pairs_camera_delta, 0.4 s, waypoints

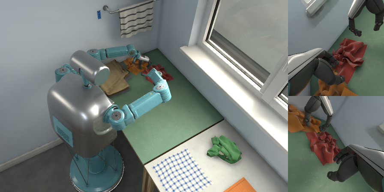R 100 -109 1822, -2 61 79, 50 -68 53, 40, tips 15 20 124, 21 74 125, 4 74 125. L 5 -236 1913, 0 62 78, -96 21 -17, 39, tips 15 -20 125, 21 -74 125, 4 -74 125. Base. Camera 2218, 3 -62 -78

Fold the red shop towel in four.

R: position x=-19 y=+11 z=+41 rotation rx=-0.4 ry=-0.3 rz=+0.2 grip=+1 thumb thumb_x=+0 thumb_y=+0 thumb_z=+0 index index_x=+0 index_y=+0 index_z=+0 middle middle_x=+0 middle_y=+0 middle_z=+0 | L: position x=-6 y=+18 z=+37 rotation rx=-0.1 ry=+0.1 rz=+1.2 thumb thumb_x=+0 thumb_y=+1 thumb_z=-1 index index_x=+0 index_y=+0 index_z=+0 middle middle_x=+0 middle_y=+0 middle_z=+0 | base forward=+0 left=+0 turn_left=+0.0
